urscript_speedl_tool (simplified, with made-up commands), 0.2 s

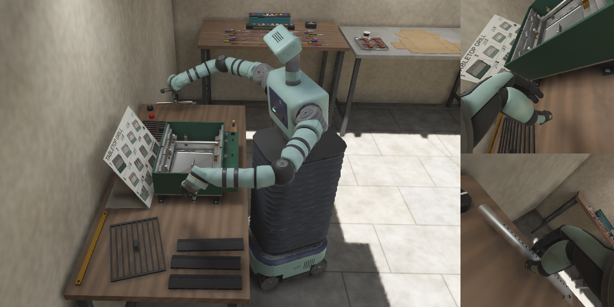R -316 1126 2044, 0 100 0, -8 0 100, 13, tips 13 28 104, 18 53 105, 3 54 105. L -149 1044 1118, 1 100 0, 63 0 -78, 27, tips 13 -19 105, 18 -59 106, 4 -59 105. Base. Camera 1176, 1 59 81, 100 -1 0

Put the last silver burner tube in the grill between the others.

right: speedl(in_tool([-0.029, -0.202, -0.106, 0.00, -0.04, -1.00]), a=5)
right: rq_move(254)
right: set_thumb([0.000, 0.000, 0.000])
right: set_index([0.000, 0.000, 0.000])
right: set_middle([0.000, 0.000, 0.000])
left: speedl(in_tool([0.000, 0.000, 0.000, 0.00, 0.00, 0.00]), a=5)
left: rq_move(170)
left: set_thumb([0.000, 0.000, 0.000])
left: set_index([0.000, 0.000, 0.000])
left: set_middle([0.000, 0.000, 0.000])
set_base([0.000, 0.000, 0.00])
